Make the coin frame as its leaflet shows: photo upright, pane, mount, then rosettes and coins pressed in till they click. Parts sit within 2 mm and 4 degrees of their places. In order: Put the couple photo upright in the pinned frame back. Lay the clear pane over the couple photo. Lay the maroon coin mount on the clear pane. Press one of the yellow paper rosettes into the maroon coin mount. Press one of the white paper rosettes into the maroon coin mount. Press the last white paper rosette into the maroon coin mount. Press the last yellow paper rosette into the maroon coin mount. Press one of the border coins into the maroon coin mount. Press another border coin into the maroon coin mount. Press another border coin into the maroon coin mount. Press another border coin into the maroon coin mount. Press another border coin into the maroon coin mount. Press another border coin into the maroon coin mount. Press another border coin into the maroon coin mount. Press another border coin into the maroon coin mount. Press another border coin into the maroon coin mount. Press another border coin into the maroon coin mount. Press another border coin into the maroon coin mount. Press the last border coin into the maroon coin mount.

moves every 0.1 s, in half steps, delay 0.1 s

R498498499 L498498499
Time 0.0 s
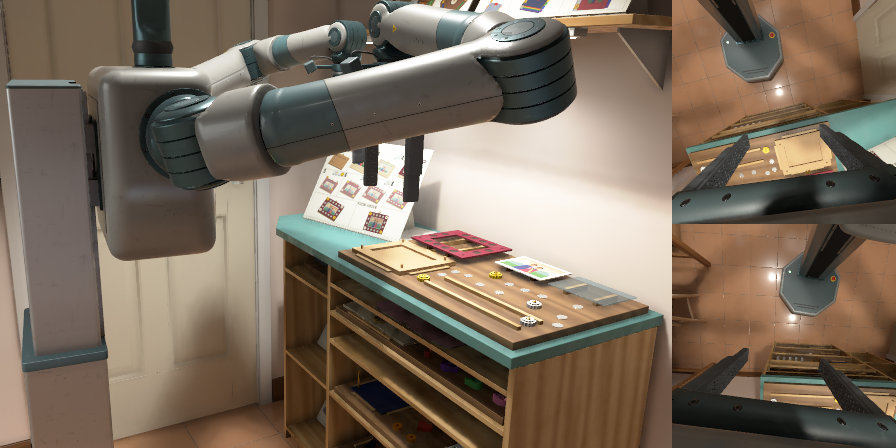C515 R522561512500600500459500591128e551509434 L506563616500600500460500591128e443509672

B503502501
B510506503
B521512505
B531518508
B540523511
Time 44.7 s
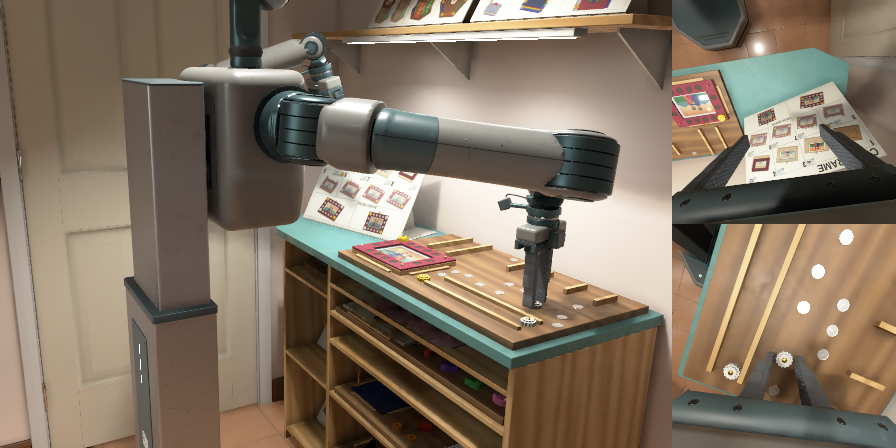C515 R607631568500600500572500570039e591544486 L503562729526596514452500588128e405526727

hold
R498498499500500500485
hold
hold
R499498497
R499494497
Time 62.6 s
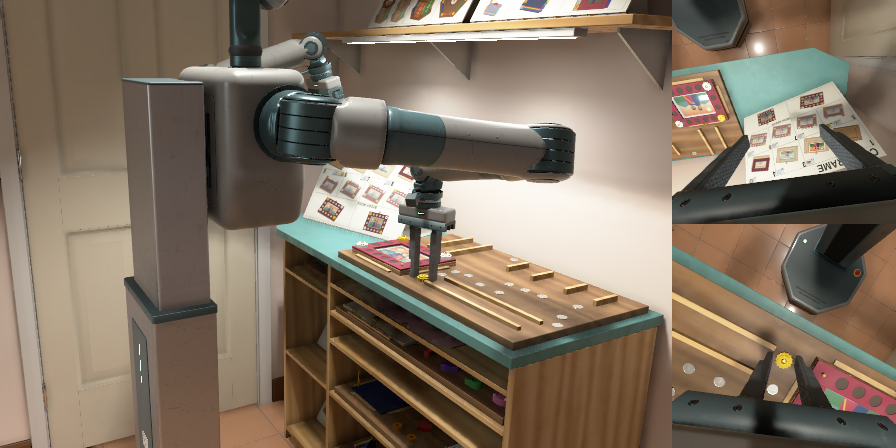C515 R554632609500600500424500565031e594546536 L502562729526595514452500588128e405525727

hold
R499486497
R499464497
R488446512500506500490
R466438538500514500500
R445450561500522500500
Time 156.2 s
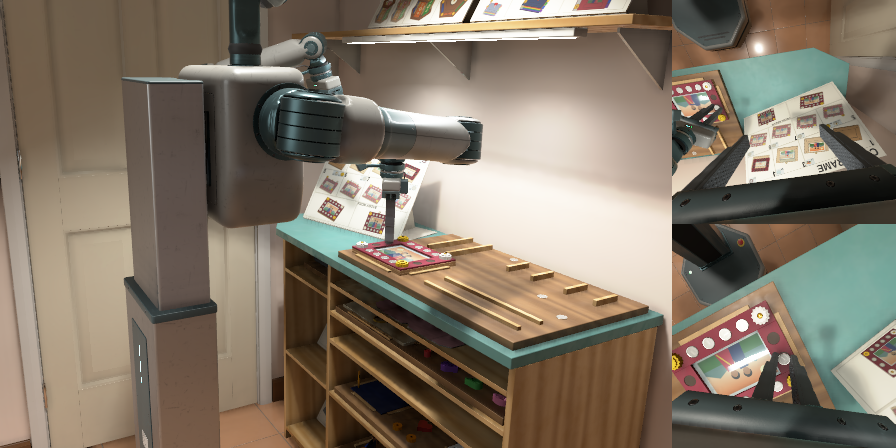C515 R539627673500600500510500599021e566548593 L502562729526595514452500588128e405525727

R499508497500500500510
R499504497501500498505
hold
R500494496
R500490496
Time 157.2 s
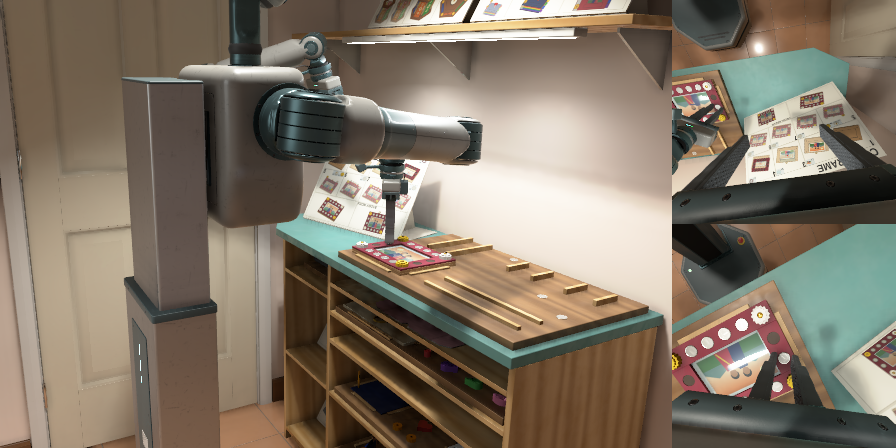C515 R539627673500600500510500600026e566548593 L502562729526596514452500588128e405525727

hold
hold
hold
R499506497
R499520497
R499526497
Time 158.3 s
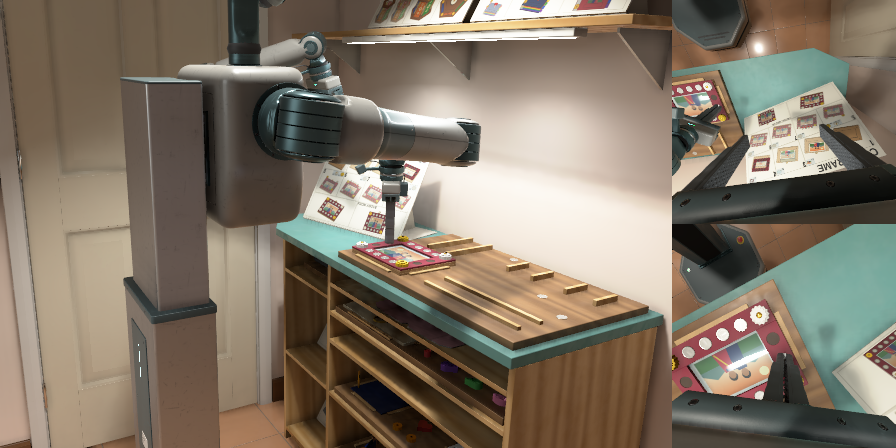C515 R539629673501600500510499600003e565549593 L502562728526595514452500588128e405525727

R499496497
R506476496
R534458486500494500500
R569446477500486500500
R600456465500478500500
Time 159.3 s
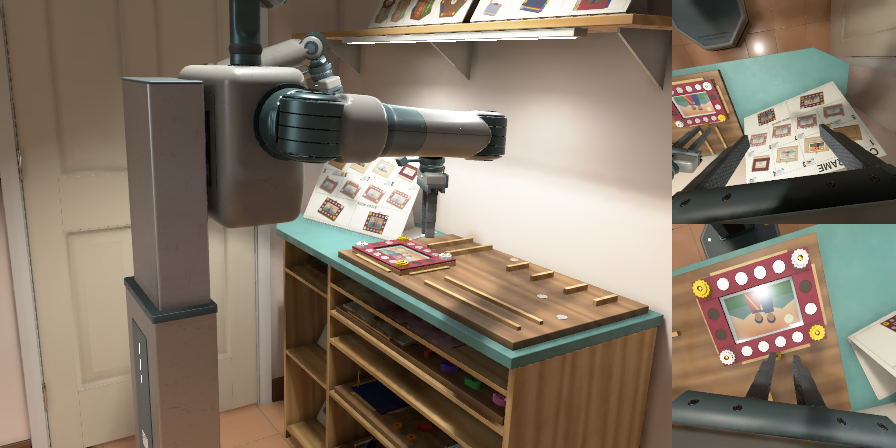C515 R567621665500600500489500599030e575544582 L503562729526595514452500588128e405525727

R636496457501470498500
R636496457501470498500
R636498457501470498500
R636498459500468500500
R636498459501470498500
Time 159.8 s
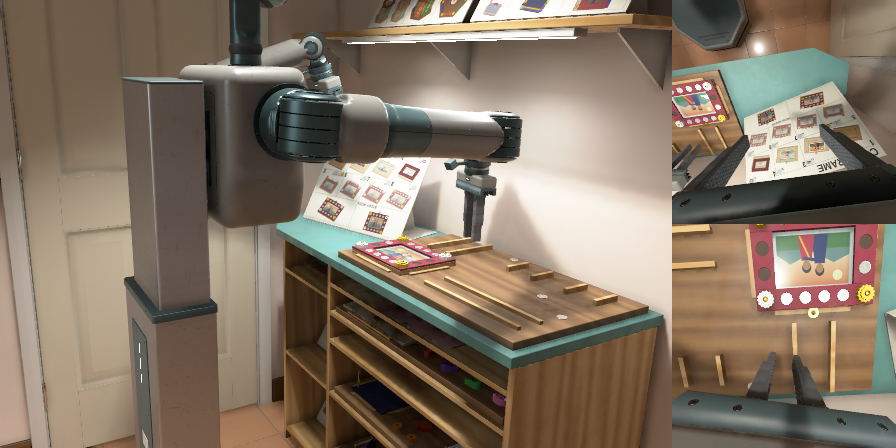C515 R595621657500600500468500595030e581543574 L502562729526595514452500588128e405525727

R629502460501470498500
R602520466501476498500
R569542476499484497500
R537548485499492497500
R514542493
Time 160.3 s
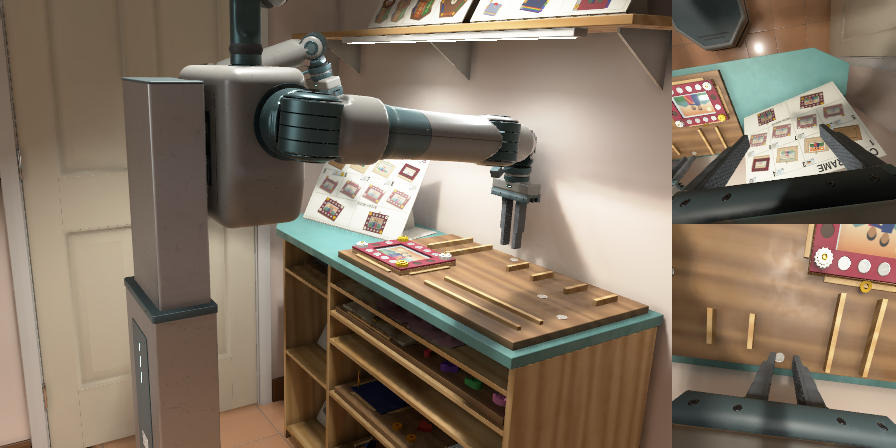C515 R617625651499600500452500588030e580545574 L502562729526595514452500588128e405525727

R503524497
hold
R498502495
hold
hold
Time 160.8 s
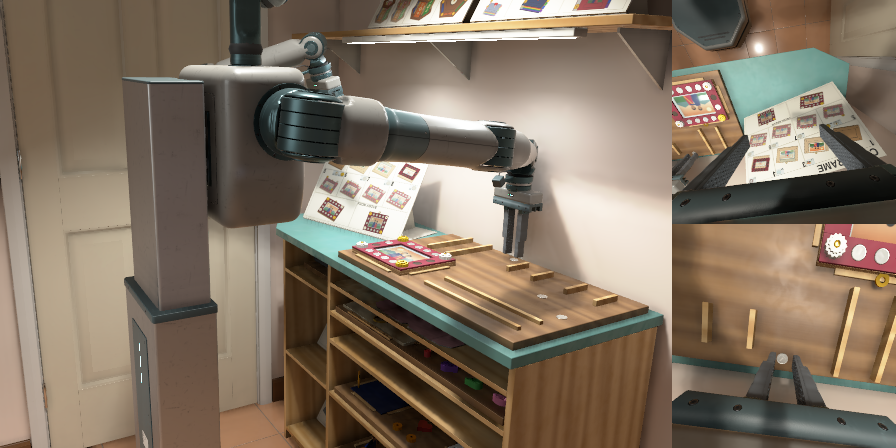C515 R619630651500600500451500587030e578549576 L502562729526595514452500588128e405525727

hold
R503498497504500495500
R507498499506500492500
R508498497506500492500
hold
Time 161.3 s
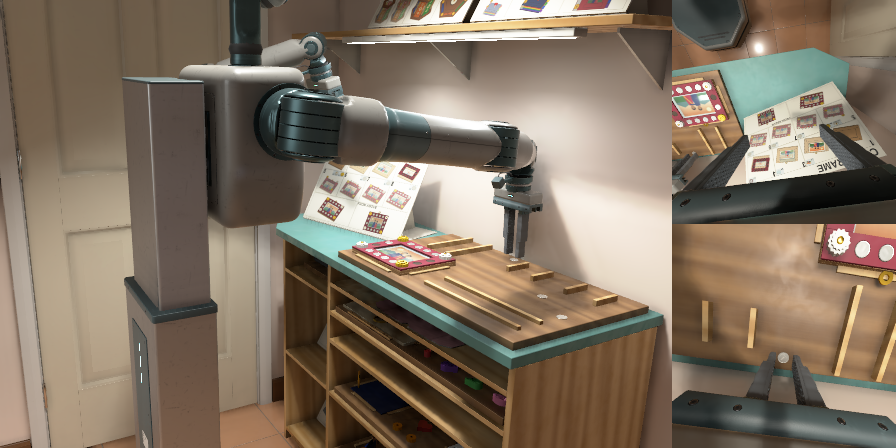C515 R619630651503600502451500587030e580549574 L502562729526596514452500588128e405525727

hold
hold
hold
R499510497
R497520497
R497522497
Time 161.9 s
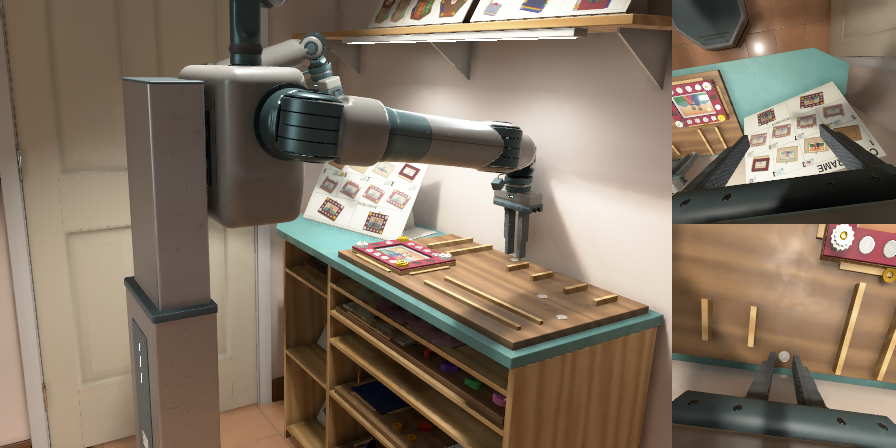C515 R620630651505600503451500587030e581548573 L502562729526595514452500588128e405525727

R499516497
R499506497
hold
hold
R498504495500500500497
hold
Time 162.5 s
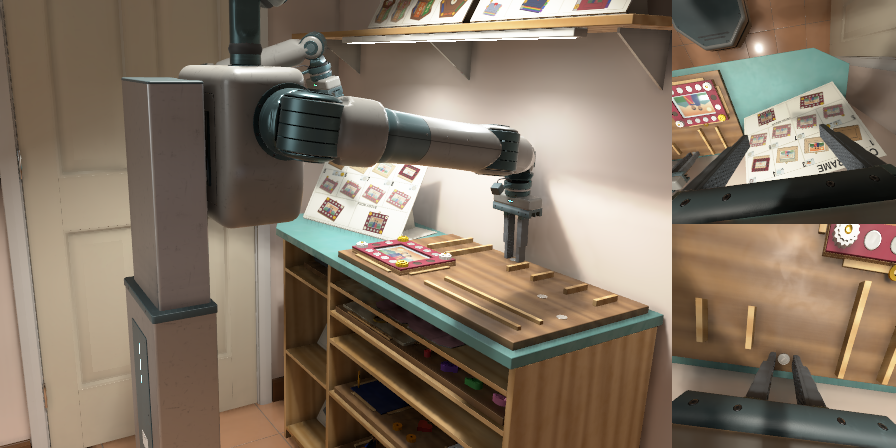C515 R620633651505600503451500587030e580550573 L502562729526595514452500588128e405525727

hold
R500504496500500500497
hold
R499504497500500500497
hold
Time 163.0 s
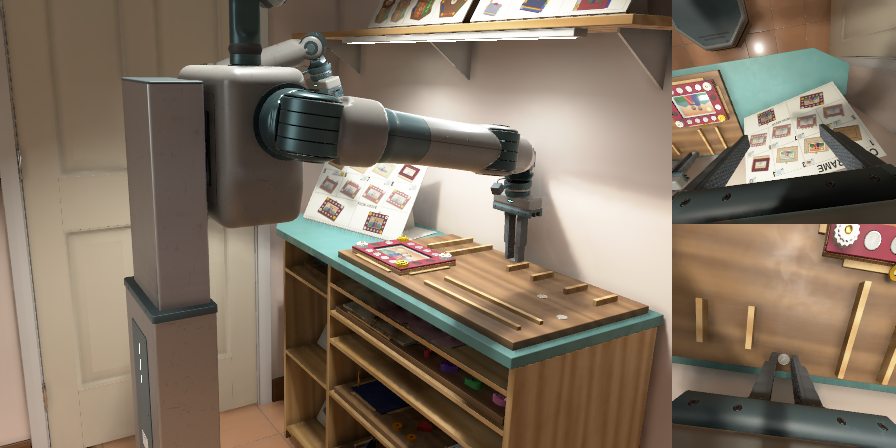C515 R620633651504600503451500587025e580550574 L502562729526595514452500588128e405525727

R499504497501500498497
hold
R498504495
R498500495
R498482495
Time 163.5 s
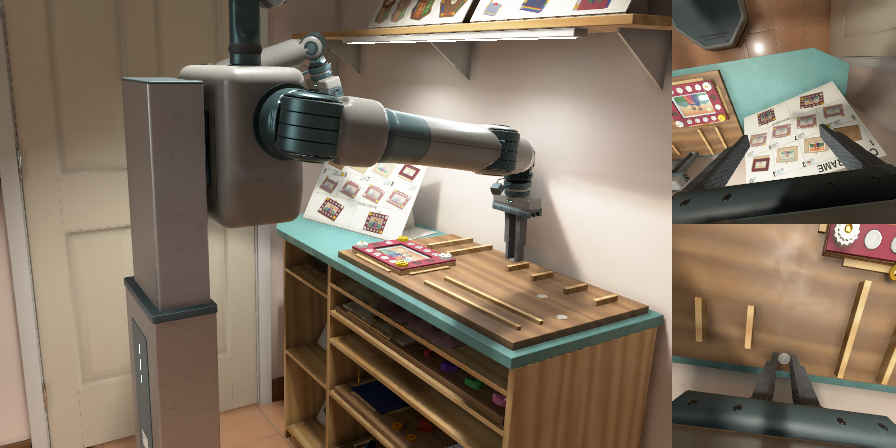C515 R620633651505600503451500587021e580550573 L502562729526595514452500588128e405525727

R495460496
R476436500500500500500
R447426506500500500497
R415444511
R426466509
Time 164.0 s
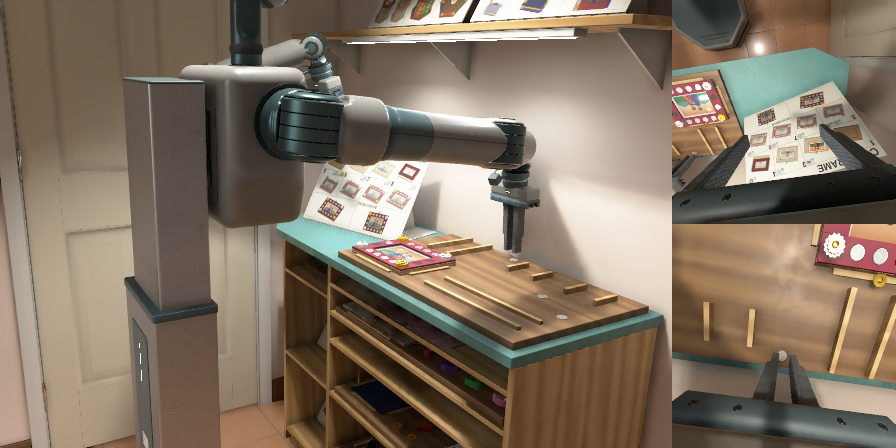C515 R617625652505600503451500587018e582546571 L503562729526596514452500588128e405525727

R452488505
hold
hold
hold
hold
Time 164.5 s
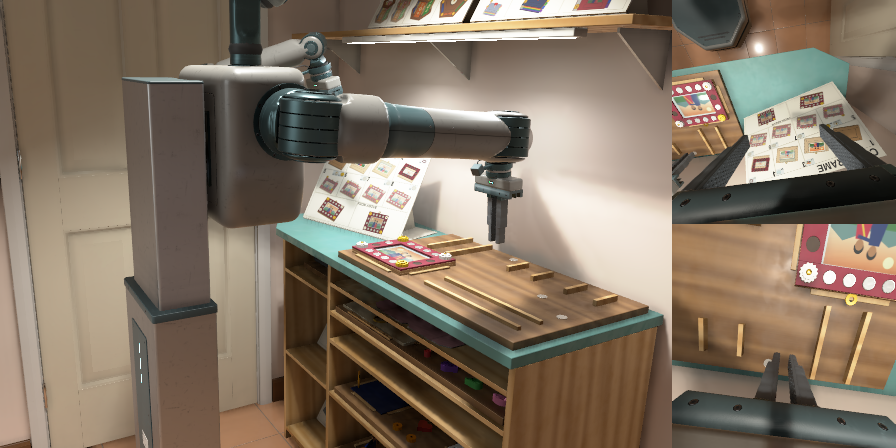C515 R608621653505600503451500587016e583543569 L502562729526596514452500588128e405525727

R497482497498500506500
R499466497495500511500
R499448497
R499444497
R499450497
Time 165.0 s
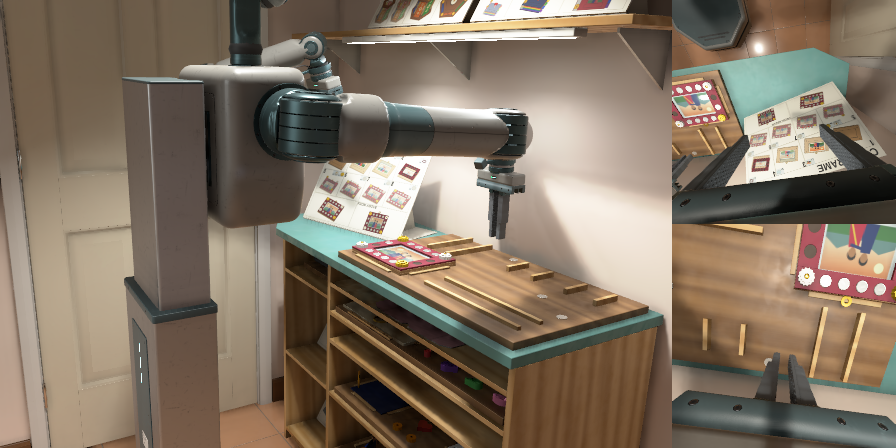C515 R608617653501600501451500587016e582541571 L502562729526595514452500588128e405525727

R500462496
hold
hold
hold
hold
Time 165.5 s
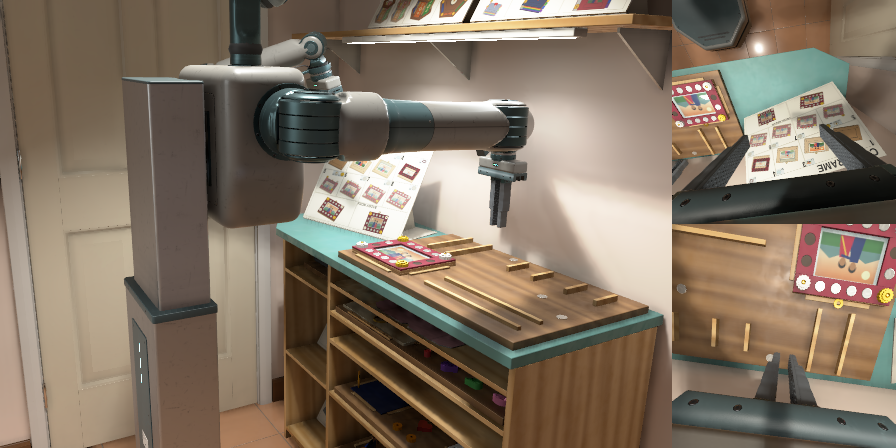C515 R608611653500600500451500587016e583537571 L502562729526595514452500588128e405525727

R512510492
R528526490501500498500
R548550486502500496500
R559568484502500494514
R554578486502500494500
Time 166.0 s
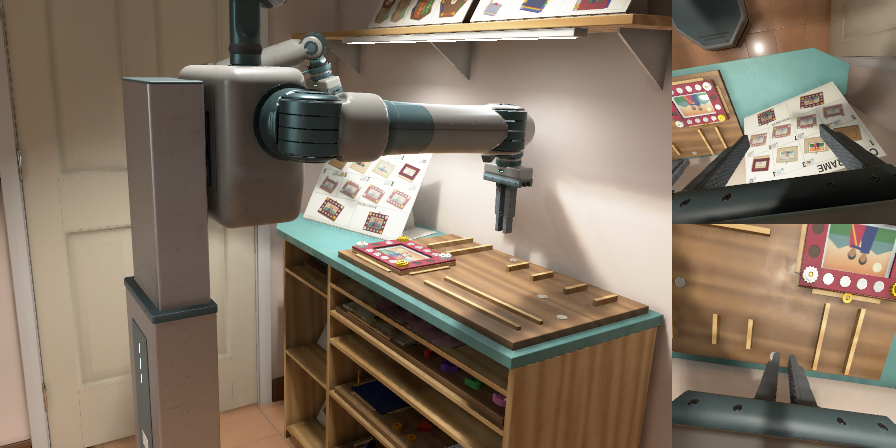C515 R613616652501600501451500587016e582540572 L502562729526595514452500588128e405525727

R538576488502500494500
R521560492
R509542495
hold
hold
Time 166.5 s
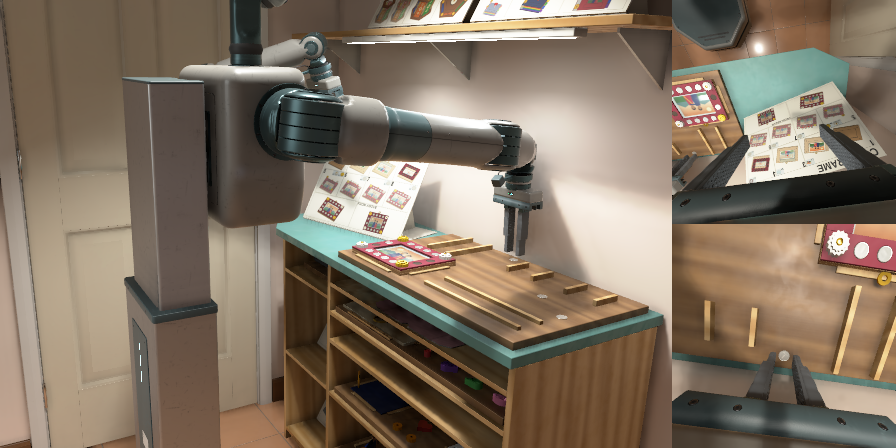C515 R619629651503600502451500587030e580548573 L502562729526596514452500588128e405525727

R500502496
hold
hold
hold
R497508497
R497518497501500498500
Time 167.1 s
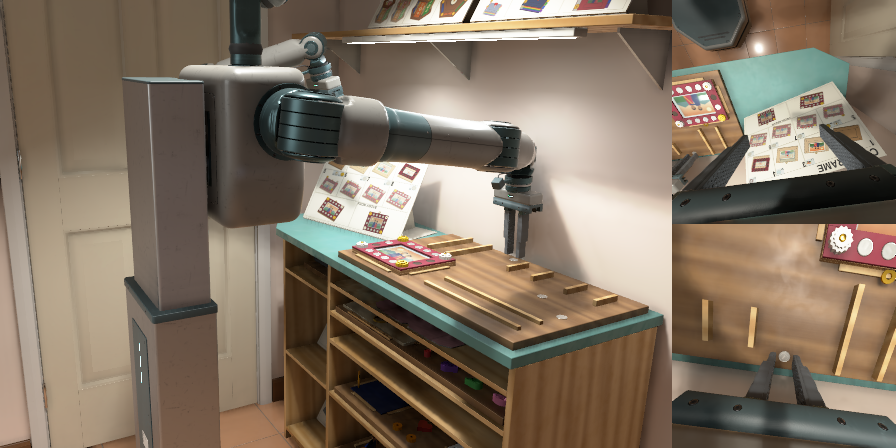C515 R620630651504600502451500587030e580548573 L502562729526596514452500588128e405525727

R497522497
R498516495
hold
hold
hold
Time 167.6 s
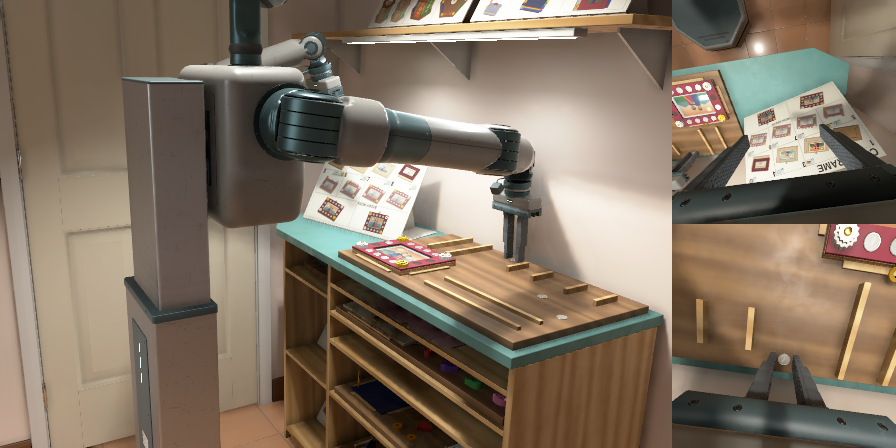C515 R620633651504600502451500587030e580550573 L502562729526595514452500588128e405525727

R499504497500500500497
hold
R499504497500500500497
hold
R501502494500500500497
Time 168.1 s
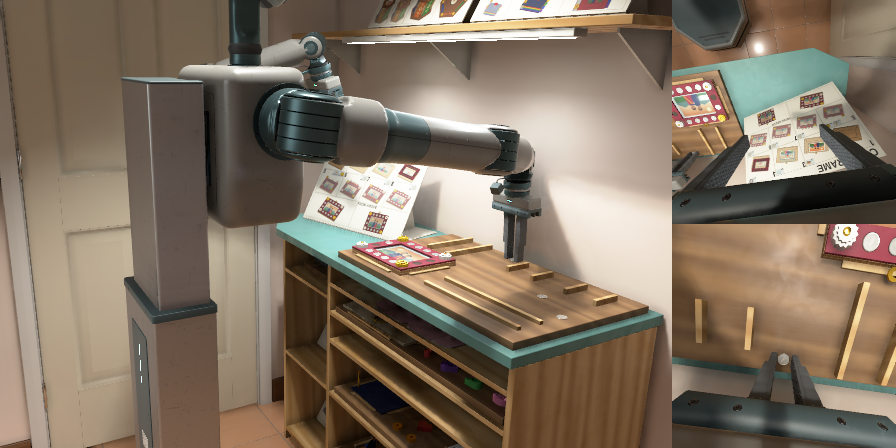C515 R619633651504600502451500587025e580550574 L502562729526595514452500588128e405525727

hold
R501502494500500500497
hold
R497500497
R497482497
R494460498
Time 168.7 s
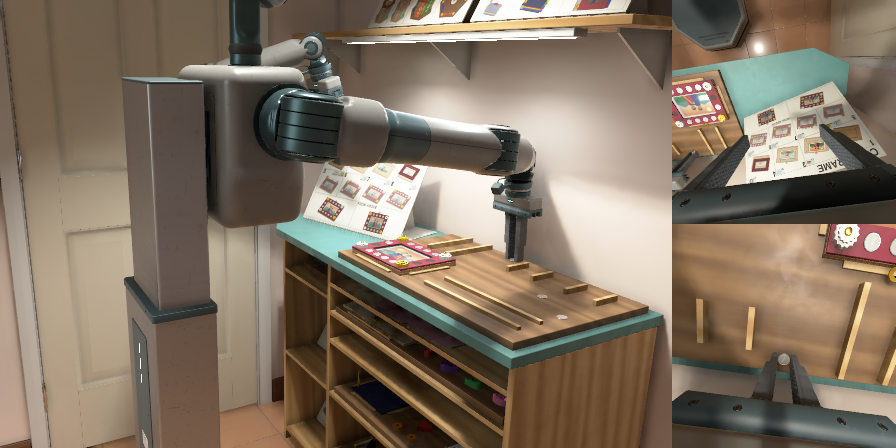C515 R620633651504600502451500587021e580550573 L502562729526596514452500588128e405525727

R475434502
R447426507500500500497
R414442513
R426466509
hold
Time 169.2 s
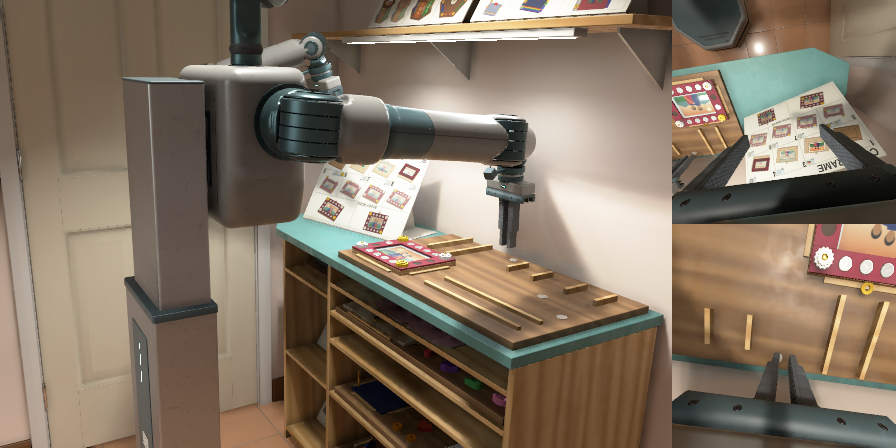C515 R613623652504600502451500587017e583544570 L502562729526595514452500588128e404525727

hold
hold
hold
hold
R497482497498500504500
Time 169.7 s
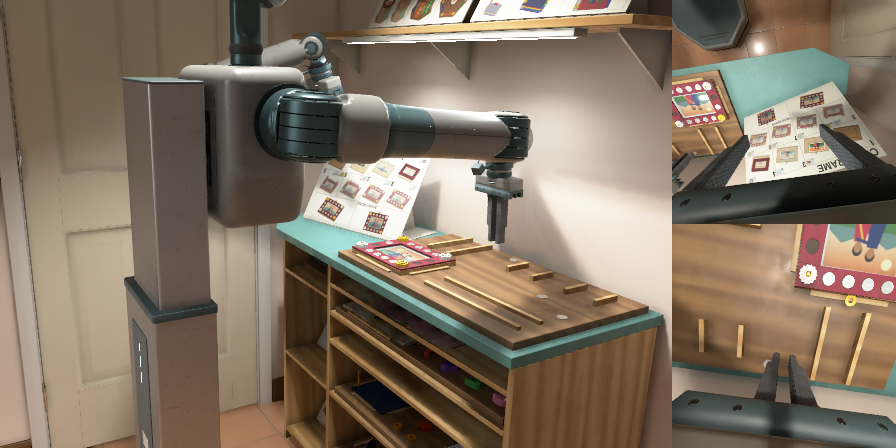C515 R607621653504600502451500587017e583543569 L503562729526596514452500588128e405525727

R499466497497500507500
R499448497497500507500
R499444497
R500452496
R498464495
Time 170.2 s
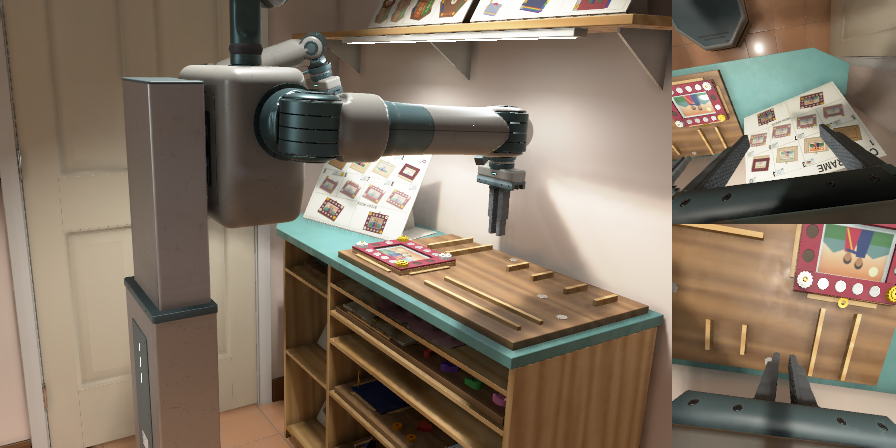C515 R607615653501600500451500587017e583540571 L502562729526596514452500588128e405525727

R498478495
hold
R499496497
hold
hold
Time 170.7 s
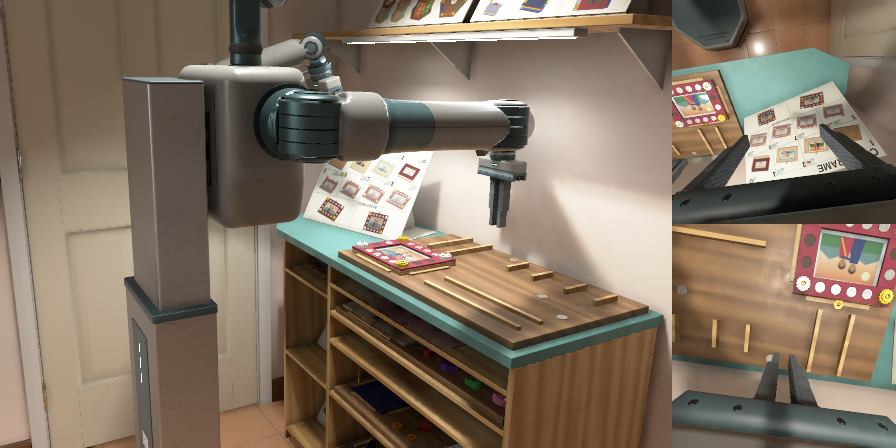C515 R607610653500600500451500587017e583537570 L502562729526595514452500588128e405525727

hold
R514510493
R530526491501500498500
R549550487502500496500
R561568485502500494513
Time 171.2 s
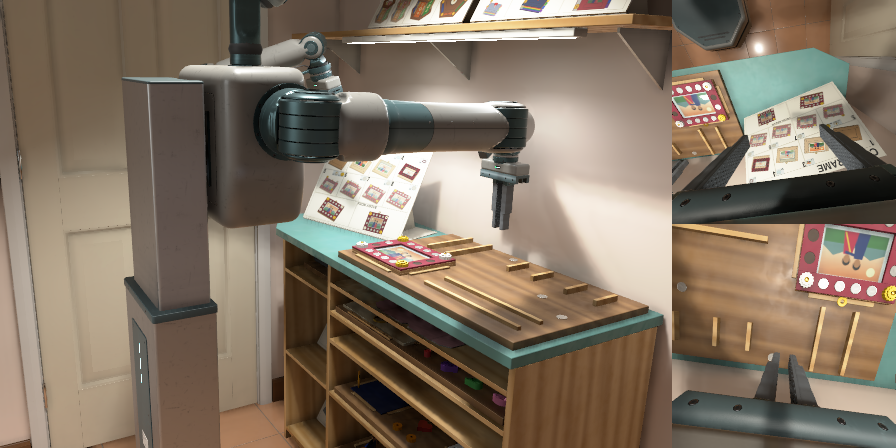C515 R610613653501600500451500587017e583538571 L502562729526595514452500588128e405525727

R554578486
R540576489502500494500
R521560492
R509542495
R502522496
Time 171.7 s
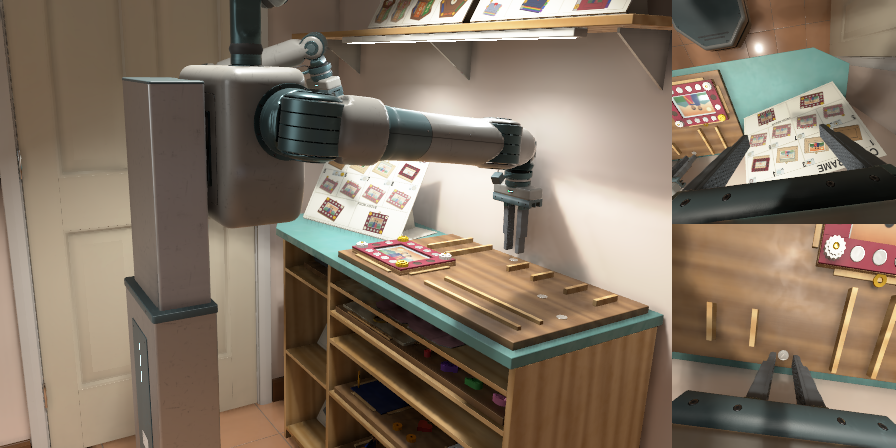C515 R619628651503600501451500587030e581547573 L503562729526596514452500588128e405525727

hold
hold
hold
hold
R500510496
R500520496
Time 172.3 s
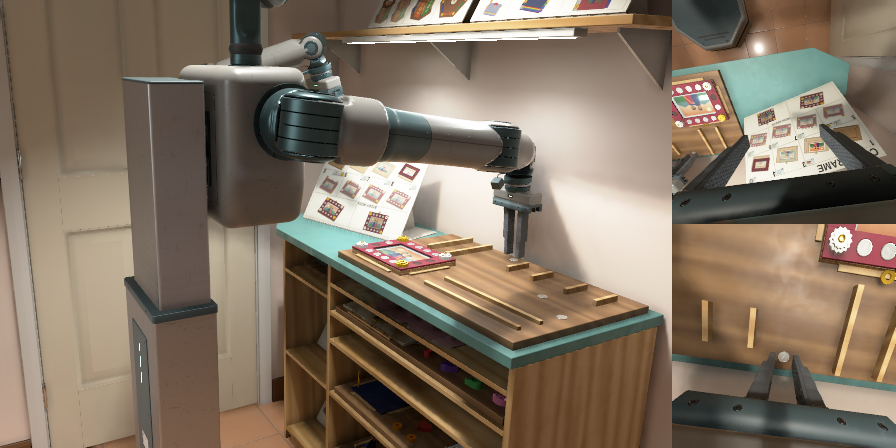C515 R619630651504600502451500587030e580548573 L502562729526595514452500588128e405525727

R498522495
R500514496
hold
R500504496503500499497
hold
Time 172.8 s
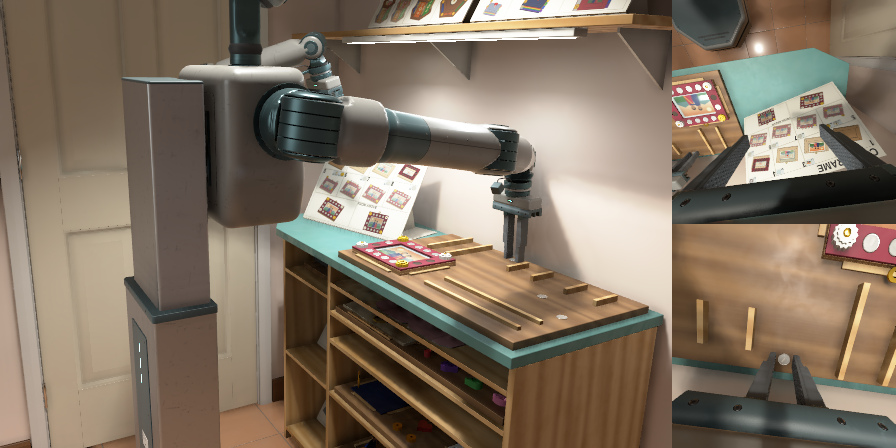C515 R619633651504600502451500587029e580550574 L502562729526595514452500588128e405525727

R500504496500500500497
hold
R499504497500500500497
hold
R497504497500500500497
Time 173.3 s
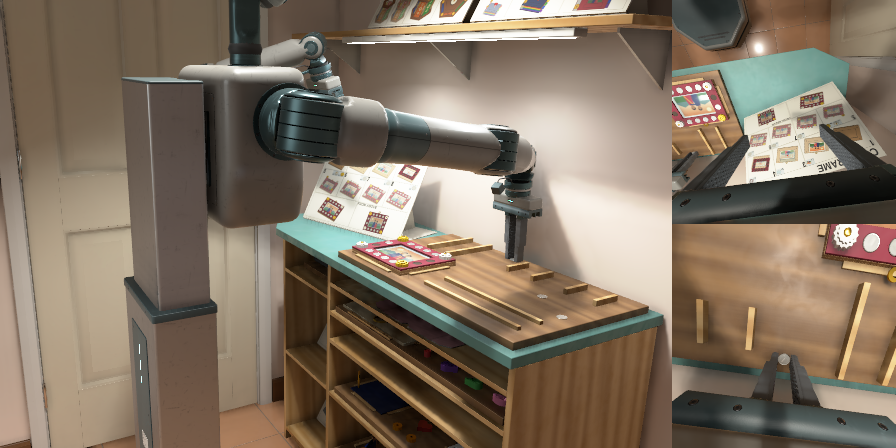C515 R620633651504600502451500587021e580550574 L502562729526595514452500588128e405525727

hold
R498500495
R498482495
R494460498
R475434502
R449424506
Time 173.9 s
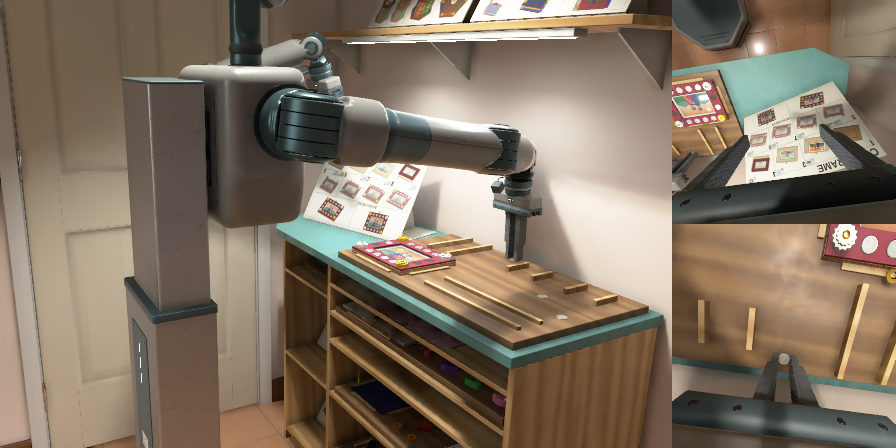C515 R619631651503600502451500587018e580549573 L503562729526596514452500588128e405525727

R414442513
R424468510
R447490506
R480496500500500500497
hold
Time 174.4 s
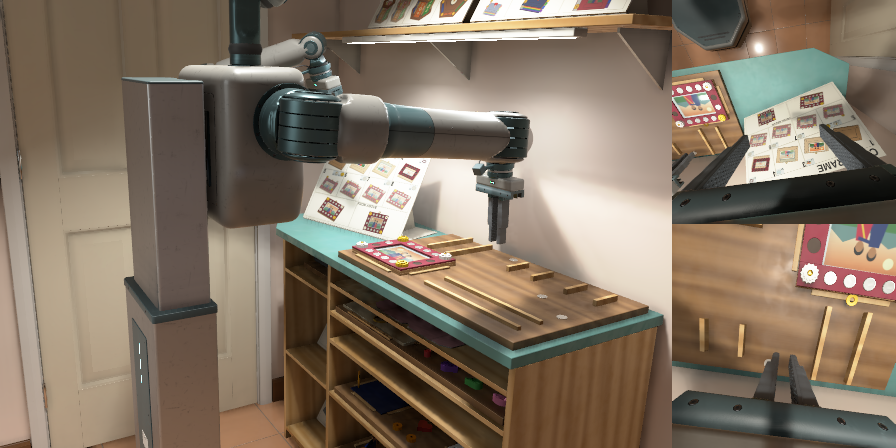C515 R607621653504600502451500587018e583543569 L502562729526595514452500588128e404525727

hold
hold
R514498493498500504500
R533498490498500506500
R558504486
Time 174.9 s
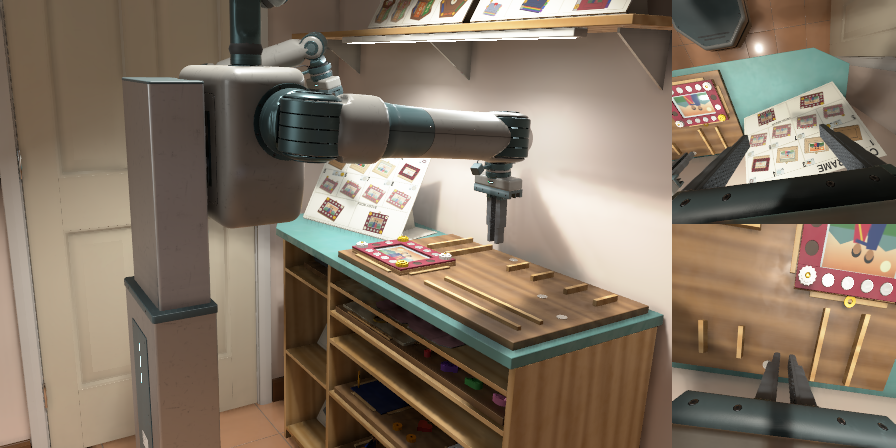C515 R607621653504600502451500587015e583543569 L502562729526596514452500588128e405525727

R571512483500500500515
R559528484
R538542488502500494500
R516542494
R504532495
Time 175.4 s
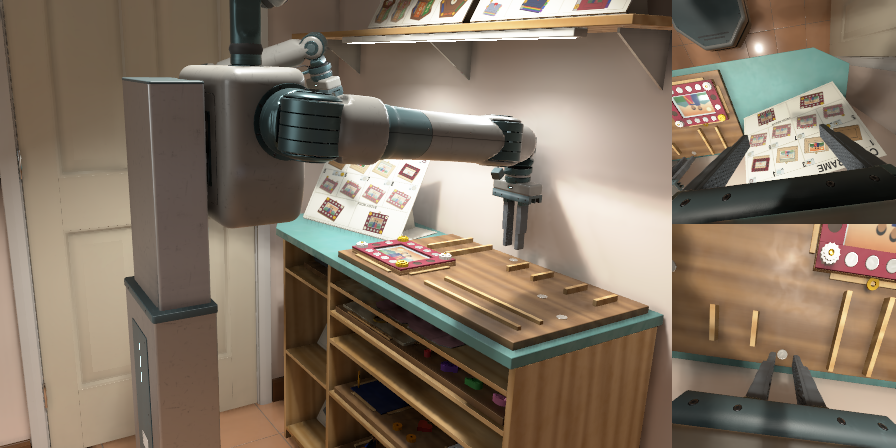C515 R619625651502600501451500587030e581546573 L503562729526596514452500588128e405525727

R500516496
hold
hold
hold
hold
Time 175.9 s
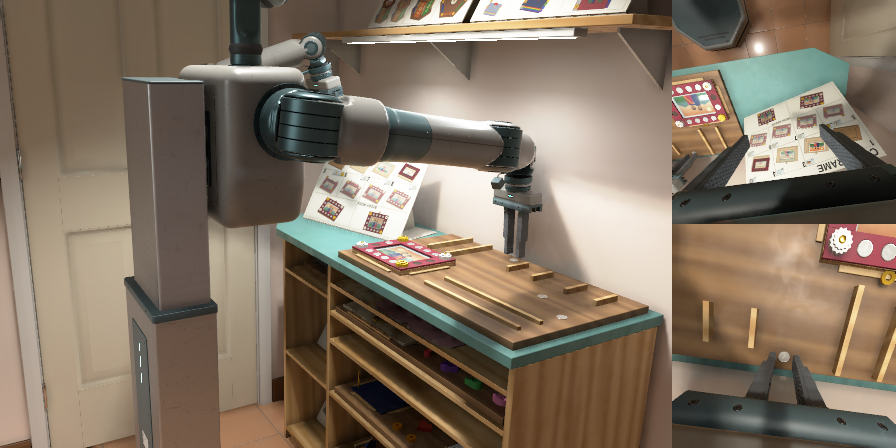C515 R619630651504600502451500587030e581548573 L502562729526595514452500588128e405525727

R499510497
R499520497
R499522497
R499514497
R500506496
hold
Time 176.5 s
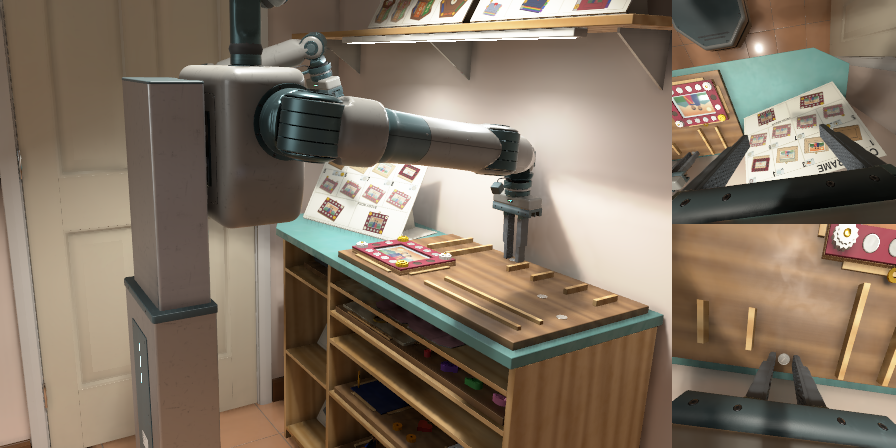C515 R619633651504600502451500587030e580550574 L502562729526596514452500588128e405525727

R500502496502500501497
hold
hold
R500502496500500500497
hold
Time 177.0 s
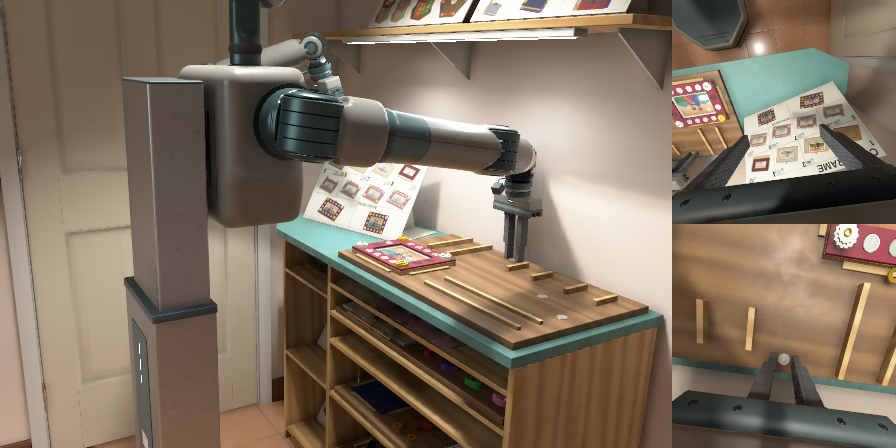C515 R620633651503600502451500587027e580550573 L502562729526595514452500588128e405525727

R497502497500500500497
hold
R497502497500500500497
hold
hold
R499500497
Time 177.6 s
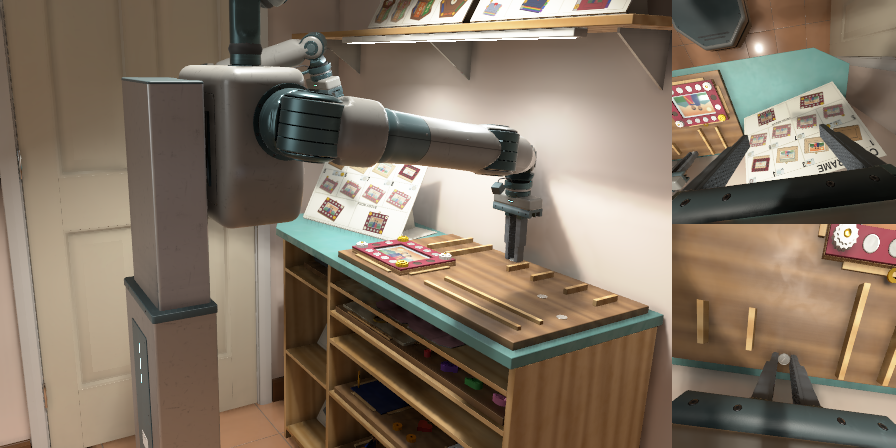C515 R620633651503600502451500587021e580550574 L502562729526595514452500588128e405525727

R499482497
R494460498
R475434502
R447426506
R414442513
R424466510
